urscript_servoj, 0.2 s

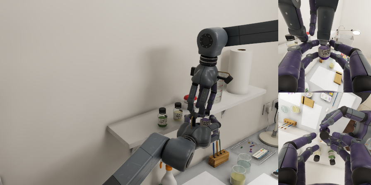R joints -33 128 23 85 -56 74 78, 645 -374 1289, 8 4 -100, -38 93 0, 47, tips 22 -33 176, 22 32 176, -22 28 175, -22 -28 175. L joints 58 10 -75 81 -133 6 -79, 622 -379 1239, 42 -90 -6, -91 -42 0, 27, tips 23 22 175, 22 -24 175, -22 -26 175, -22 25 175. Torso joints 833. Camera 62 287 1696, 78 -51 -36, -56 -83 -3
servoj([-0.5789, 2.2401, 0.4100, 1.4906, -0.9714, 1.2854, 1.3687]) # right
rq_move(176) # right
set_thumb([0.022, -0.033, 0.176]) # right
set_index([0.022, 0.032, 0.176]) # right
set_middle([-0.022, 0.028, 0.175]) # right
set_ring([-0.022, -0.028, 0.175]) # right
servoj([1.0191, 0.1757, -1.3134, 1.4147, -2.3149, 0.1061, -1.3842]) # left
rq_move(210) # left
set_thumb([0.023, 0.022, 0.175]) # left
set_index([0.022, -0.024, 0.175]) # left
set_middle([-0.022, -0.026, 0.175]) # left
set_ring([-0.022, 0.025, 0.175]) # left
set_torso([0.833])

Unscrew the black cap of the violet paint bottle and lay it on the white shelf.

servoj([-0.5781, 2.2399, 0.4094, 1.4916, -0.9717, 1.2854, 1.3702]) # right
rq_move(188) # right
set_thumb([0.022, -0.029, 0.176]) # right
set_index([0.022, 0.030, 0.176]) # right
servoj([1.0201, 0.1773, -1.3138, 1.4163, -2.3141, 0.1059, -1.3841]) # left
rq_move(235) # left
set_thumb([0.021, -0.008, 0.160]) # left
set_index([0.024, 0.020, 0.153]) # left
set_middle([-0.020, 0.019, 0.152]) # left
set_ring([-0.020, -0.020, 0.149]) # left
